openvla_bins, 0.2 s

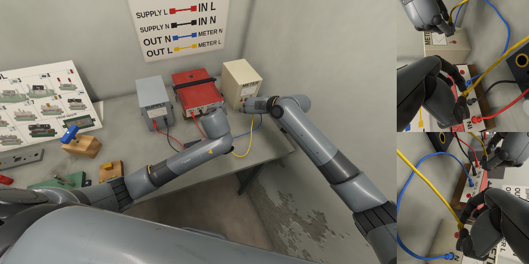R 228 -109 731, 10 -20 98, -99 -3 10, 0, tips 16 34 108, 25 55 110, 6 45 64, -14 43 56. L 41 -65 691, -47 1 88, -75 52 -41, 0, tips 16 -35 108, 25 -56 109, 6 -45 63, -14 -43 57. Base. Head 12 55. Camera 634, 0 -58 -82

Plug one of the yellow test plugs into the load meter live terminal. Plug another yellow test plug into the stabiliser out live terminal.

124 119 136 138 115 108 0 128 128 128 128 128 128 128 128 128 128 128 128 141 115 139 123 134 151 0 128 128 128 128 128 128 128 128 128 128 128 128 128 128 128 128 128
